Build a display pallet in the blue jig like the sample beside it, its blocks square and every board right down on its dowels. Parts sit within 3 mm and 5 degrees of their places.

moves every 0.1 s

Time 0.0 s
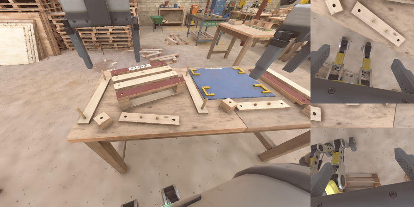C546 R577533316500600500596500529110e618490257 L475529322500600500596500529110e419490279 E483546

hold
E491504
E470512
E448520
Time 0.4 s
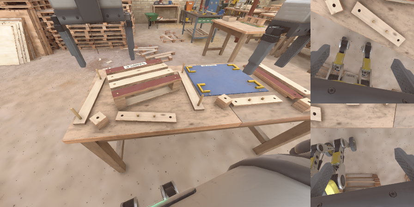C548 R571533321500600500593500535110e616490266 L469529320500600500594500535110e416490273 E479548

E442522
E456517
hold
hold
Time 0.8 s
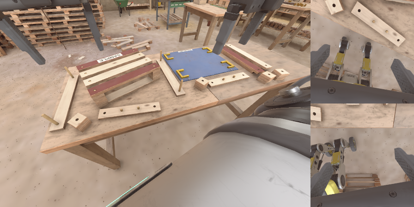C552 R555532334500600500586500552110e608489287 L454528314500600500586500552110e411489258 E469551

hold
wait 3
E501500
E515500
E541500
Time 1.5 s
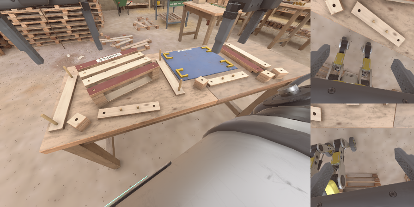C552 R556532333500600500586500551110e609489286 L455528314500600500586500551110e411488259 E469552

E574500
E605500
E628500
E639500
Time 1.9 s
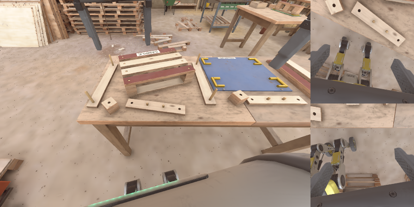C552 R589532305500600500599500514110e620489241 L488528326500600500599500514110e427488292 E492552

E637500
E621500
E593500
E557500
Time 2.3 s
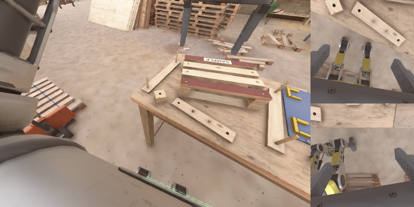C552 R611532249500600500592500461110e605489178 L537528320500600500592500461110e466488323 E523552

hold
hold
hold
hold
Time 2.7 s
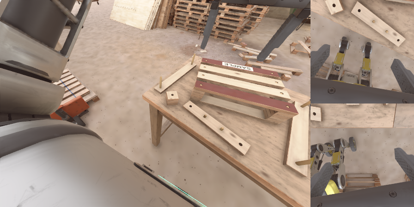C552 R612532239500600500588500452110e599489169 L545528316500600500588500452110e475488325 E529552

hold
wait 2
B495500492
B485500478
L500499498 B474501463
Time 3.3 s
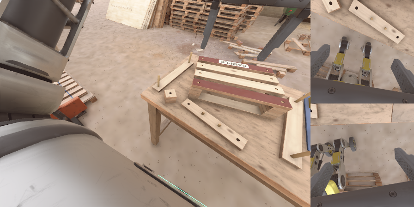C552 R612532239500600500588500452110e600489171 L545528316500600500588500452110e474488326 E529552

R499499496 B464502449
L500499498 B458502439
B454503433
R500500499 B453503431
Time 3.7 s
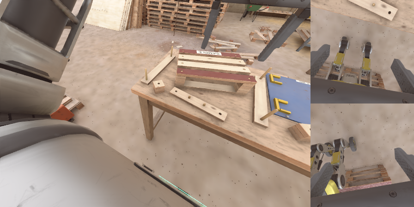C552 R612532238500600500588500452110e601489174 L545528316500600500588500452110e474488327 E529552

B455503434
B460502441
B467502452
B476501465
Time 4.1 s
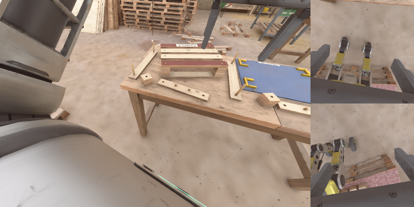C552 R612532238500600501588500452110e600489171 L545528316500600500588500452110e475488327 E529552

R500500502 B488500481
L500501502 B499500492
R501501504 B508500489
L500501502 B515500475
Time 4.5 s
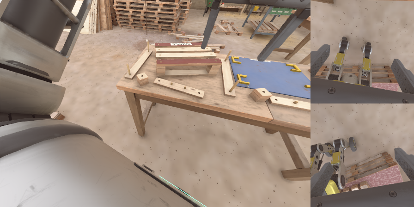C552 R612532239500600500588500452110e599489169 L545528316500600500588500452110e474488324 E529552

R501500499 B521499460
B527498448
B532498439
L501501500 B536498432
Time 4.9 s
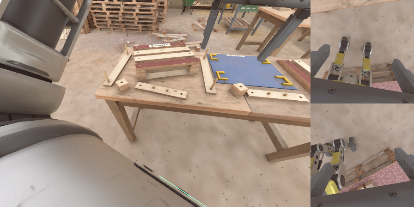C552 R612532238500600500588500452110e599489169 L545528316500600500588500452110e472489323 E529552

L501500500 B538498428
B539497427
B538497429
B535498433
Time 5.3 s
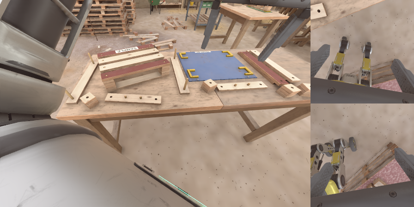C552 R612532238500600500588500452110e599489169 L545528316500600500588500452110e472488323 E529552

R500500499 B532498439
B527498448
B521499459
R499500500 B514500472
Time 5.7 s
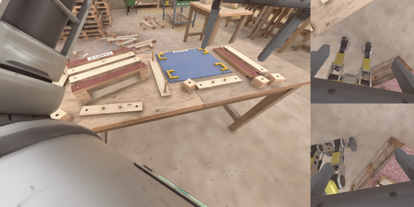C552 R612532238500600500588500452110e599489169 L545528316500600500588500452110e473488324 E529552

B507500486
R499500501 L498500500
hold
hold
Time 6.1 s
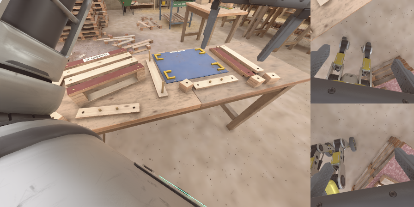C552 R612532239500600500588500452110e599489169 L545528316500600500588500452110e475489326 E529552

hold
L498501501
L487503503500499500500
L473506506500497500496
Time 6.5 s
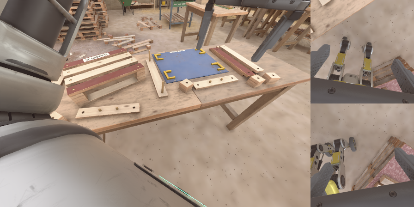C552 R612532239500600500588500452110e599489169 L541529317500600500588500453110e472489327 E529552

L458510510500495500500
L446513513500494500494
L440515515500493500500e439511508
L439515515500493500500e438513503
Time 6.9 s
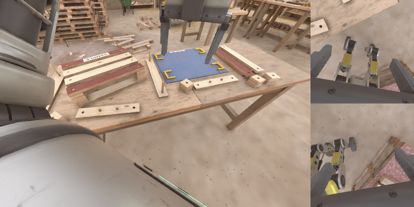C552 R612532239500600500588500452110e599489169 L517535323501600501592499462104e450493332 E529552

L438515515499494501500e438518498
L438516515499494501495e439522493
L438515515500493501500e440524487
L438515515500493501500e442525481
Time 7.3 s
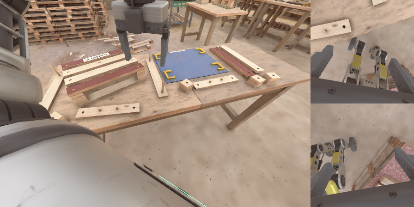C552 R612532239500600500588500452110e599489169 L490541329501600500596499471099e423502329 E529552

L438515515500493501500
L438515516500493501495
L438516516500493501500
L438515515500493501500
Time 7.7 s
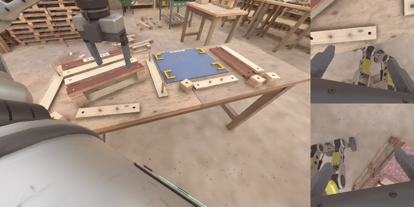C552 R612532239500600500588500452110e599489169 L463548336501600500598499481094e401516316 E529552

L437515515500493501500
L437515516500494501496
L438515516500494500500
L438515516501493500497
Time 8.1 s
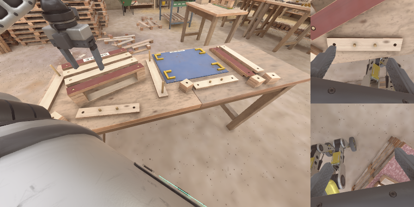C552 R612532239500600500588500452110e599489169 L436555342501600500600499491087e388528300 E529552

L437515516501493501500
L437515516500493501500
L437516516500493501500e492501477
L437515517500493501495e493493480
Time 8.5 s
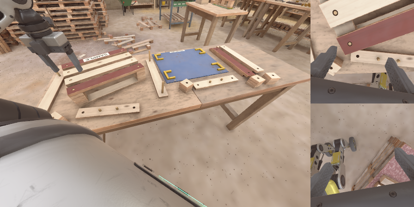C552 R612532239500600500588500452110e599489169 L409562349501600500600499502082e383532287 E529552

L437515517500493501500
L437515517501493501500
L437515517501494501500
L437515516500494501496
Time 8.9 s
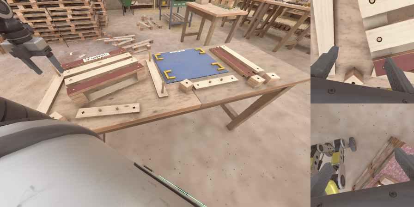C552 R612532239500600500588500452110e599489169 L382569356501600500599499512078e382530285 E529552

L438516517500493501500
L440517517501493501500
L449522514501495501500
L460527511500496501500
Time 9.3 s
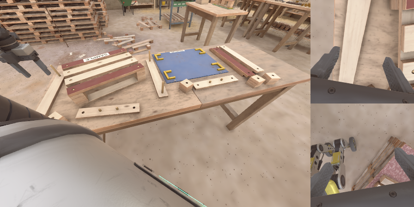C552 R612532239500600500588500452110e599489169 L358578361501600500598499521078e385528293 E529552

L476528508500497501500
L489526505501499501497
L497516502501500501497
L499505501501500501497
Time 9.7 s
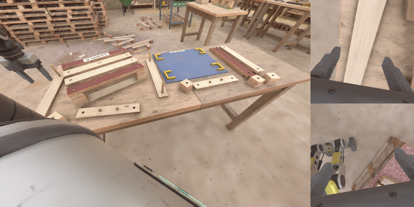C552 R612532239500600500588500452110e599489169 L354587363500600500597500523075e387528299 E529552

L500500501
L500500501500500500500
hold
hold
hold
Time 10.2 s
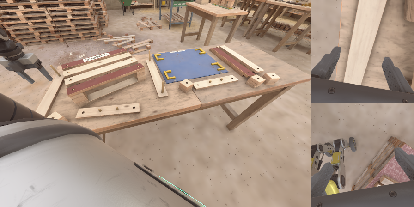C552 R612532239500600500588500452110e599489169 L353587363500600500597500523075e387528299 E529552

L502511492
L504523484e491505479
L504531480e491507478
L505535482
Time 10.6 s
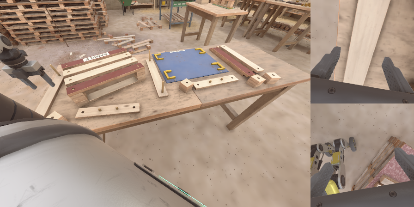C552 R612531239500600500588500452110e599489169 L355595357500600500597501523075e384529292 E529552

L503533489
L501526495
L501514500
L500504500
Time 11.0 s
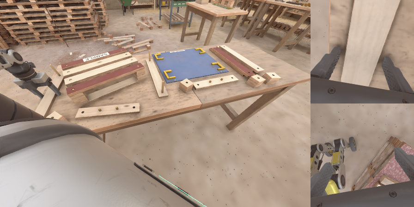C552 R612531239500600500588500452110e599489169 L356606354500600500597500523075e384529291 E529552

hold
hold
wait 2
L500500500500500500469
hold
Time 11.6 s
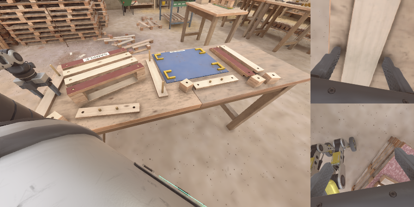C552 R612532239500600500588500452110e599489169 L355606354500600500597500523070e384529291 E529552

hold
hold
hold
hold
L500490500
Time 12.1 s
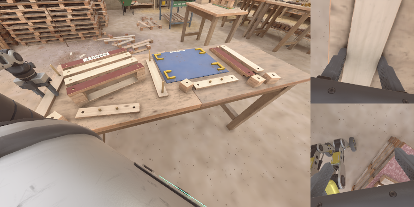C552 R612531239500600500588500452110e599489169 L356606354500600500597500523054e384529291 E529552

L500478500
L500464500
L500454500
L500450500
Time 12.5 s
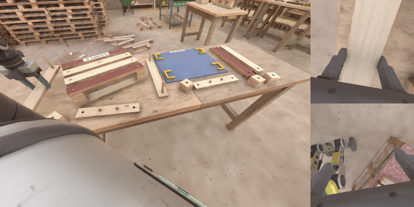C552 R612531239500600500588500452110e599489169 L355589354500600500597500523054e382528288 E529552

L500453500
L500463500
L500475500
L500487500
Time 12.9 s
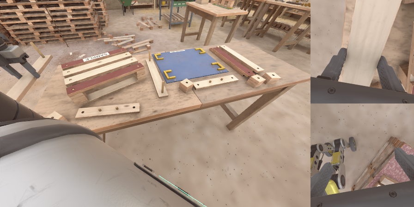C552 R612531239500600500588500452110e599489169 L355575354500600500597500523054e382527287 E529552

hold
hold
hold
B501500498
B507500490
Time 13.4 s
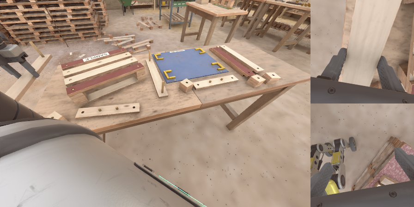C552 R612531239500600500588500452110e599489169 L355574354500600500597500523054e382526288 E529552

B515500479
L502499502 B522499468
R501501501 B529499459
R501501499 L502499501 B536498449
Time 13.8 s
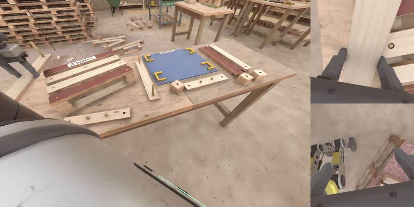C552 R612531239500600500588500452110e599489169 L356574354500600500597500523054e383526288 E529552

B542498441
B546497434
L501499501 B549497429
R500500499 B552496426
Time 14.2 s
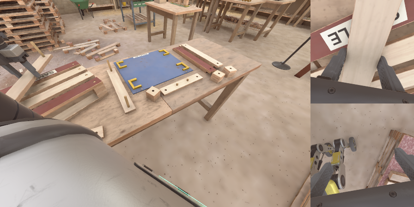C552 R612532238500600500588500452110e599489168 L356575355500600500597500523054e383526288 E529552

B554496423
B554496422
B554496423
B552496425
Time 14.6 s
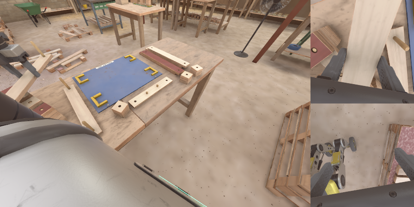C552 R612531238500600500588500452110e599489168 L356575355500600500597500523054e383526288 E529552

B549497429
B545497434
B541498441
B536498449
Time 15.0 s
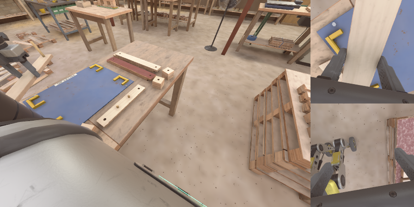C552 R612532238500600500588500452110e599489168 L356574355500600500597500523054e383526288 E529552

L499499499 B530499458
L499499498 B522499468
R500500499 B515500478
L499499498 B507500489
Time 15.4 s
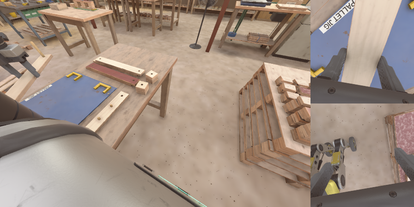C552 R612532238500600500588500452110e598489168 L356574354500600500597500523054e382526287 E529552

R500499501 L498499498 B505500502
B512500517
B524501533
R501501503 L501500502 B535502547
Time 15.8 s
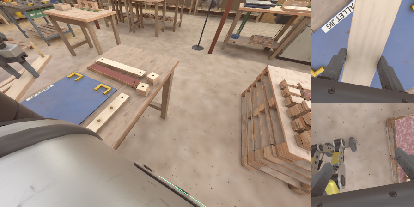C552 R612531239500600500588500452110e599489169 L355574354500600500597500523054e383526288 E529552

L500500501 B544502558
L499500499 B549503565
R500500501 B551503568
R500500501 B549503567
